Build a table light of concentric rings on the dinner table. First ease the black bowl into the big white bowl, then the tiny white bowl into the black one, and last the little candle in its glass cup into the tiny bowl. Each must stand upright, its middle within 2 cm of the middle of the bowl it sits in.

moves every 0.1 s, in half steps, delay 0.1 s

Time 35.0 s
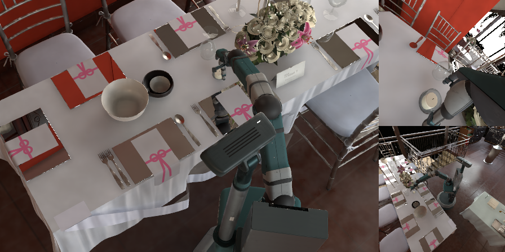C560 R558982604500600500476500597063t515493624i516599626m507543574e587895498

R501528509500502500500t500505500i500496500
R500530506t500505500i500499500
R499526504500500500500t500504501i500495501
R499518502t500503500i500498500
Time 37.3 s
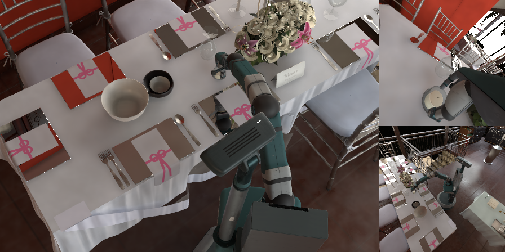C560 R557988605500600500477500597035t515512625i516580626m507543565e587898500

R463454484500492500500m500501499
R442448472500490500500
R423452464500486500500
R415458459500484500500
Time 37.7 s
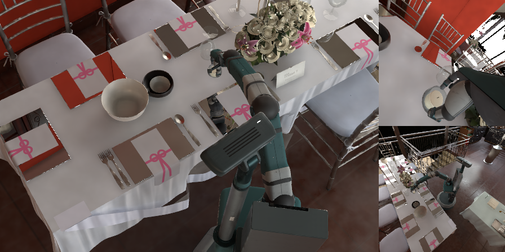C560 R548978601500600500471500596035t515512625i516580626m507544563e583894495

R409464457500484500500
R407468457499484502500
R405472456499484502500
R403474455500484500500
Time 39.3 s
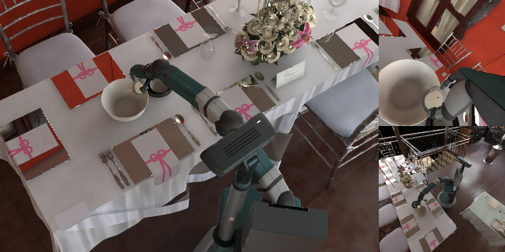C560 R466963564500600500429500570035t515512625i516580626m507544563e551904484

R457516477500492500500
R477514488
hold
R499500497501500503500
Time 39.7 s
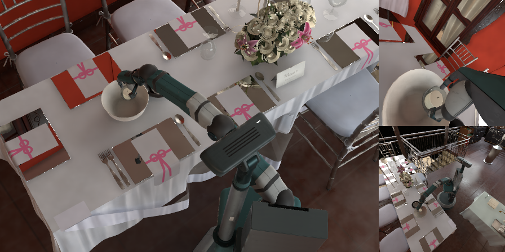C560 R458966560501600500426501567035t515512625i516580626m507544563e547909484

R501498498
hold
R507498504
R522492511500504500500
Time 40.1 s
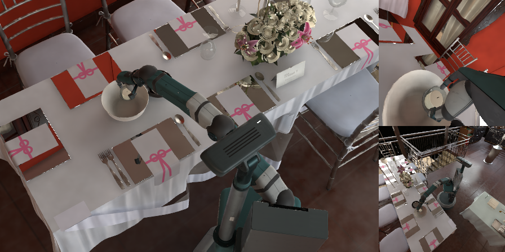C560 R458966560500600500426500567035t515512625i516580626m507544563e548908484

R542486520500506500500
R564486530500510500500
R580490537500512500500
R591492543500514500500
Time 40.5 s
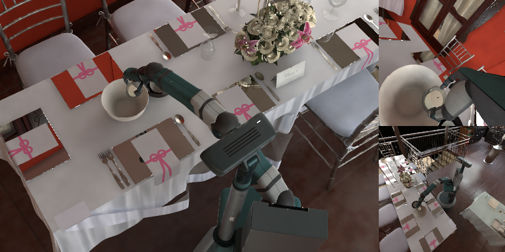C560 R469964565500600500430499571035t515512625i516580626m507544563e555900484

R596494547498516499500
R596498548498516499500
R596504548500516500500
R598510547500516500500
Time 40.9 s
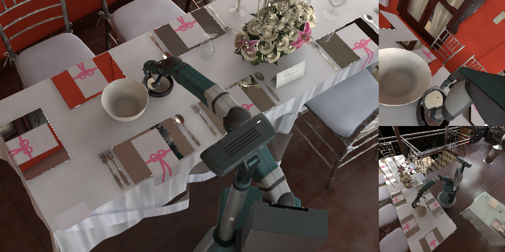C560 R489963575500600500439500579035t515512625i516580626m507544563e564894486

R598516547500516500500
R596522547500516500500
R592534545501516498500t502516498m500501499
R587544542499514497500
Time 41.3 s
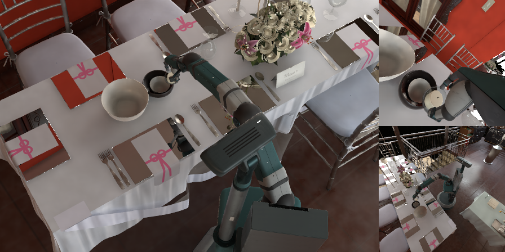C560 R509968584499600500449499586035t515512625i516580626m507544563e572892488

R576556538500512500500
R561568531500510500500
R544564521500508500500
R526552511
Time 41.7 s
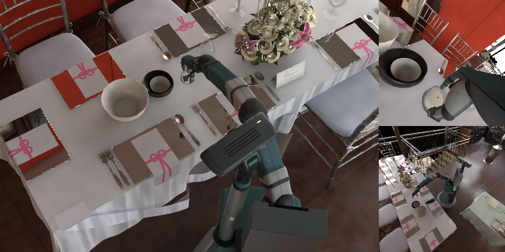C560 R524981592500600500457500590036t516512625i516580626m507545563e575896494

R511536504
R506528502
R502518501t500508499i500492499
Rt499500500i500499500
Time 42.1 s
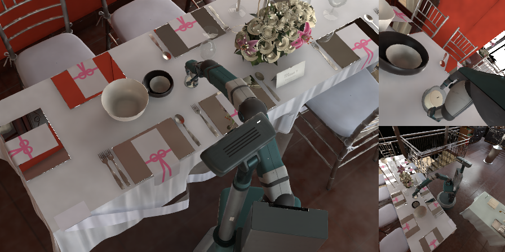C560 R526989592500600500458500591036t516512625i516580626m507545563e575898495

Rt500498500i500502500
Rt500496500i500504500
Rt500490500i500510500m500499503
Ri500510500m500499506
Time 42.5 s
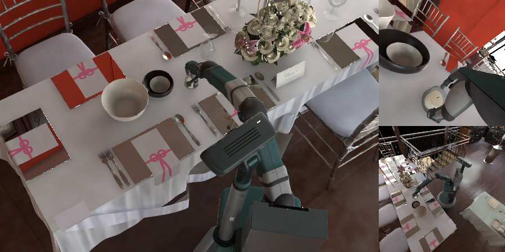C560 R526989592500600500458500591041t516509625i515584626m507545563e575898495

Ri500506500
Rt500498500m500500506
Rm500500506
R500496500
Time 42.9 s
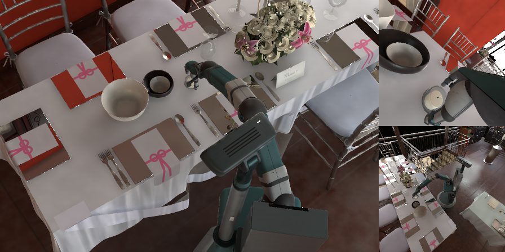C560 R526989592500600500458500591052t516501625i515592626m507544570e575898495

hold
Rm500500501
hold
hold
R500484500
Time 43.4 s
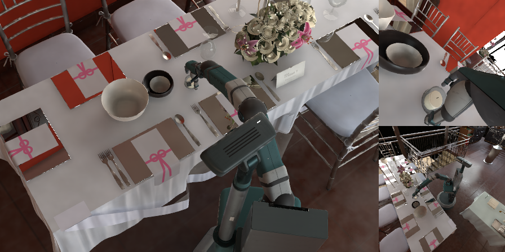C560 R526989592500600500458500591052t515501625i515592626m507544574e575898495

R497464501
R488442498500498500500
R477428494500496500500
R458422488500494500500
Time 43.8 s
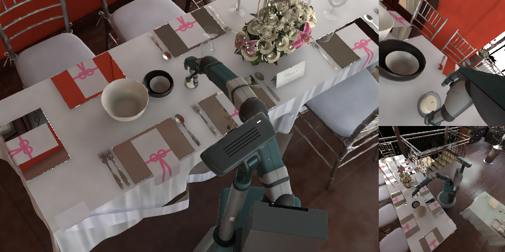C560 R523977592500600500457500590052t515501625i515592626m507544574e575894492

R437428486500490500500
R420448482500488500500
R406470477500486500500
R403498476500486500500
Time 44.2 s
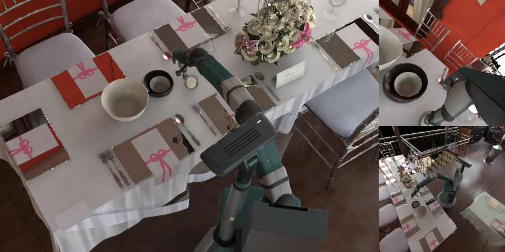C560 R507965588500600500449500586052t515501625i515592626m507544574e569896491

R406522477500486500500
R423546483500488500500
R446558486500492500500
R469552492
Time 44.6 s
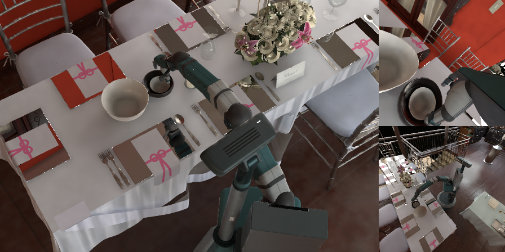C560 R491974585501600500442501581052t515501625i515592626m507544574e561904493

R489536496
R497518497
hold
hold
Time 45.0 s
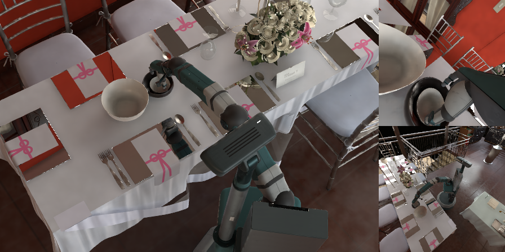C560 R489979584500600500441500581052t515501625i515592626m507544574e560906493

hold
R500500500
Rt500496499i500506498m499501505
Rt499484496i502519493m498510522
Rt498473491i504530487m497545540
Rt499470485i505529485m498577530
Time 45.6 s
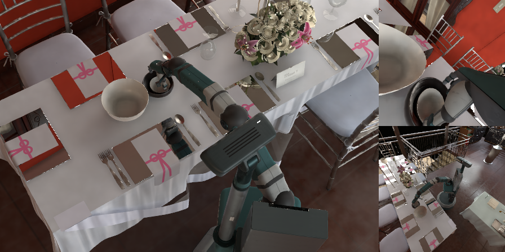C560 R489979584500600500441500581082t515486621i517610619m504556600e560906493

Rt499479487i504519488m499574509
Rt500489490m501545493
Rt501495494m501516493
Rt501498497
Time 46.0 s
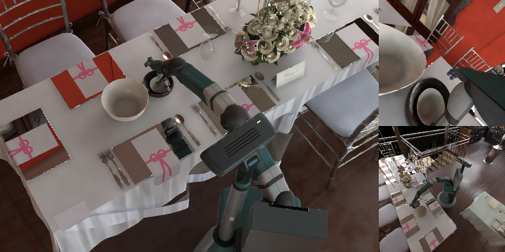C560 R489979584500600500441500581096t514464607i521629608m504629609e560906493

R500502500t501501500m501500500
R500510500t500505504i500497502m500498501
R499522502t500501501i500499500m500501500
R501530503t500505504i500495503m500498501
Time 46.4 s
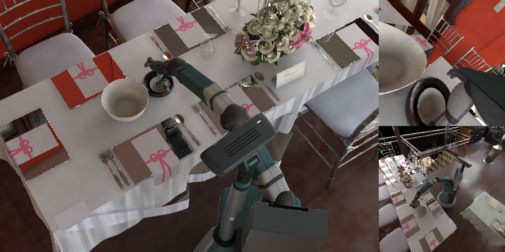C560 R489981584500600500441500581096t515467609i521628608m504629609e559907494

R501532503t500498499i500501500m500501500
R500526500t500504503i500497502m500497501
R500518500t500498499i500501500m500500501
R500510500
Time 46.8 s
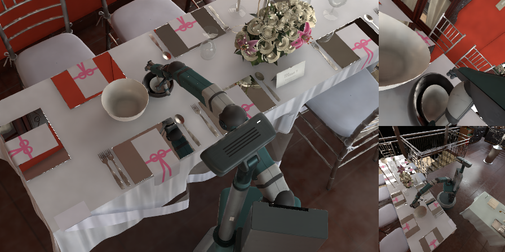C560 R489987585500600500441500581096t515468610i521626610m504628610e559909495

hold
hold
Rt500502502i500494505m500493505
Rt500510508i500488510m500487510
Rt500513509i500488509m500487509
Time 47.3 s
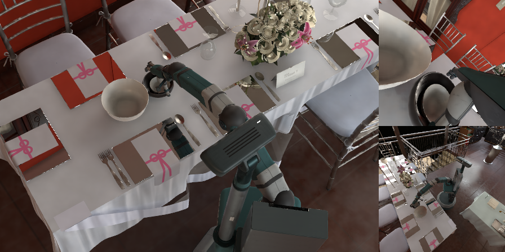C560 R489987585500600500441500581096t515467610i521624612m504625613e559909495

Ri500486509m500488508
Rt500503502i500492504m500488506
Rt500499499m500498500
Rt500508503i500488503m500497499
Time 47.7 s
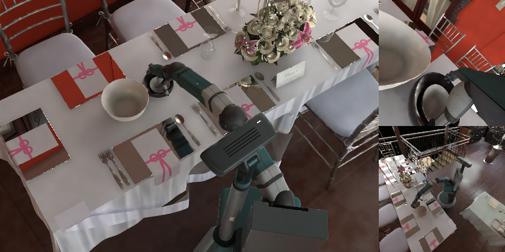C560 R489987585500600500441500581096t515474616i521614620m504614622e559909495

Rt501518507i500486504m500495499
hold
Rt501522507i499481506m500489503
R501502498500500500500t501523507m500489504
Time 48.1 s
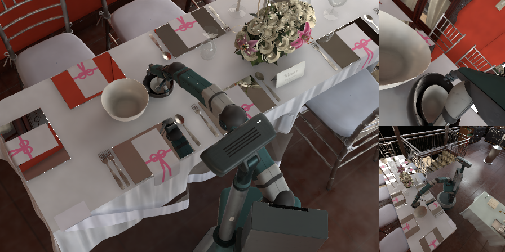C560 R489987585500600500441500581096t515477617i521612620m504613620e559909495

hold
Ri500481506
hold
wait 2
R503492503
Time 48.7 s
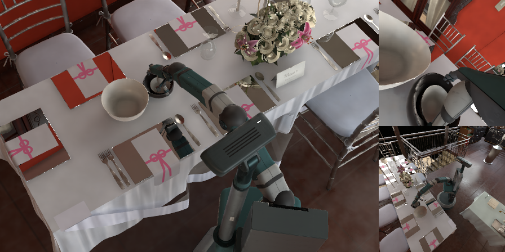C560 R489987585499600501441499581096t516477617i521612621m504612622e559909495

R507476504
R510450508500502500500t499522506
R509428505
R505416504
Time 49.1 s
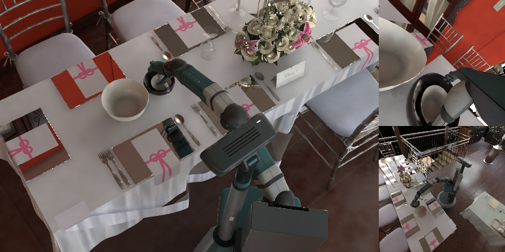C560 R491978586500600500442500582096t516477618i521612621m504612622e560906494

R498414499
R482422485500496500500
R461436470500492500500t498523506
R444460458500490500500
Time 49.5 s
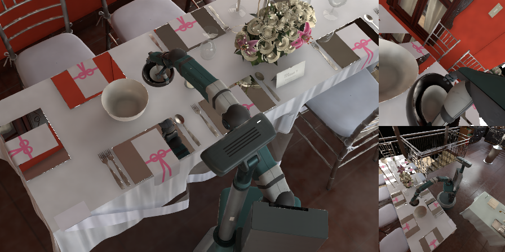C560 R486962583500600500440500580096t516477618i521612621m504612622e560903491

R435482453500488500500
R432494450500488500500
R431496448500488500500
R431496448500488500500
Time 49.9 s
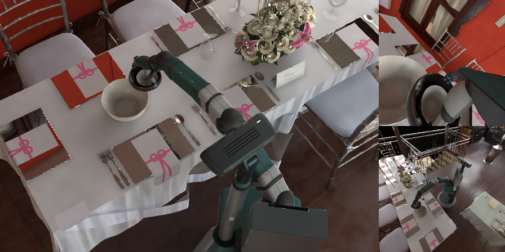C560 R472960573500600500433500574096t515477618i521612621m504612622e554905488

R431498448500486500500
R434502451500488500500
R442506453500490500500
R458512467500492500500
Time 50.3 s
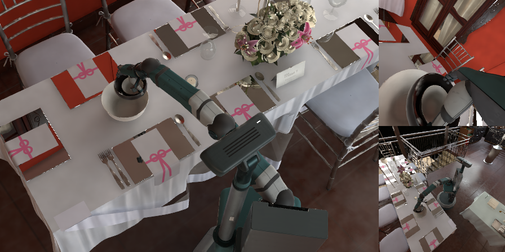C560 R458961562500600500426500568096t515477618i521612621m504612622e547910485

R475516481
R489510490
hold
hold
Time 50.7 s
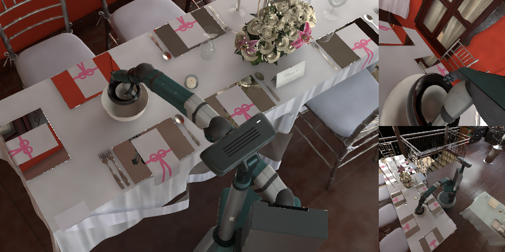C560 R455964560500600500425500566096t515477618i521612621m504612622e545912485

hold
R500514500
R502534501
R502558501500500500500t499524506i499482505m501490501
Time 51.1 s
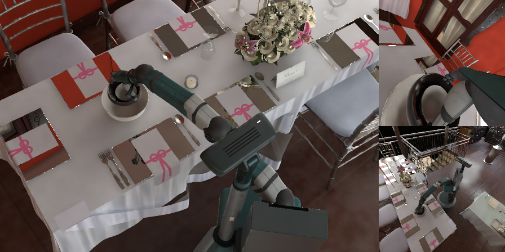C560 R455968560500600500425500566096t515477618i521612621m504612622e545912485

R502572501
R500570500
R500554500
R503538499
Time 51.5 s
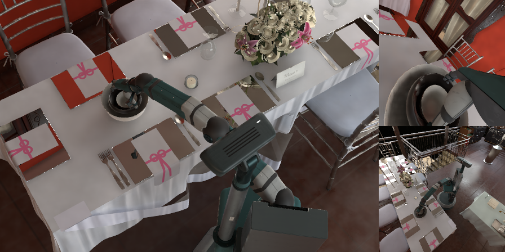C560 R454982560500600500425500566096t516478618i521612621m505613622e544915486

R503524499
R500508500
hold
hold
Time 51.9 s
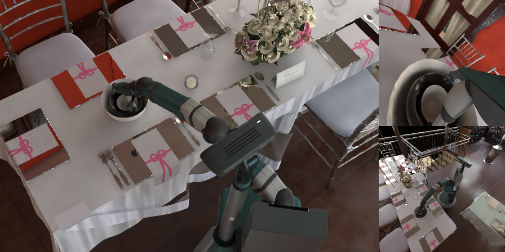C560 R455986560500600500425500566096t516477618i522613621m505613622e544916486

R502500501t500513505i500491503m500495501
Rt501500500i500499500m500500501
Rt499498499i500502499m500502499
Rt501497497i500504497m500504497
Rt501493495i500511492m500509493
Rt498493494i499510492m499508493
Rt498497497i499505495m499505496
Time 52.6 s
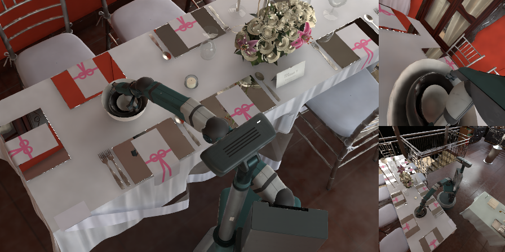C560 R455986560500600500425500566096t517471614i522621615m505620617e544916486

Rt499501500i500500499
Ri500499501
R500498500
Rt500501501
hold
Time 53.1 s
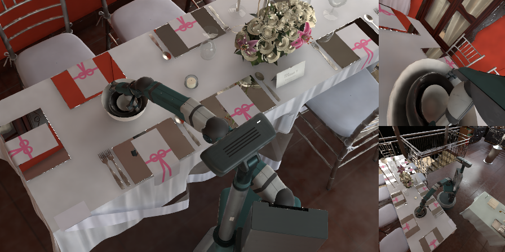C560 R455986560500600500425500566096t515471613i521623613m504623614e544916486

hold
hold
R501486498
R504470501t500503503i500493505m500494505
R509450503t500511507i500487509m500488509
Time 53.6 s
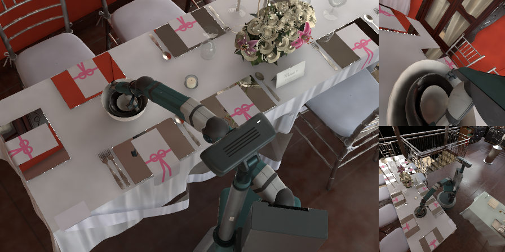C560 R455982560500600500425500566096t515472614i521621614m504622616e544915486

R518436508500502500500i500487508m500487508
R537424516500506500500t500508504i500493504m500493504
R556418527500508500500i500495503m500495503
R571424534500512500500t500504502
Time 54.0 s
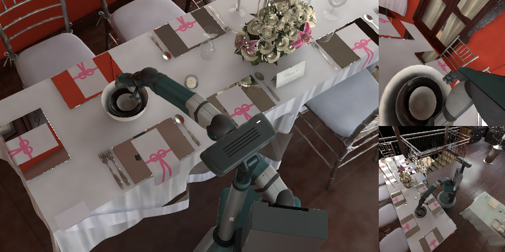C560 R462967564500600501428499569096t515483620i521610622m504610624e550906485

R582436538498514499500t500500499m500497501
R590450540500514500500t500507502i500492503m500494501
R597460545500514500500t500502501i500499500m500499500
R599472545501516498500t500507502i500495501m500497500
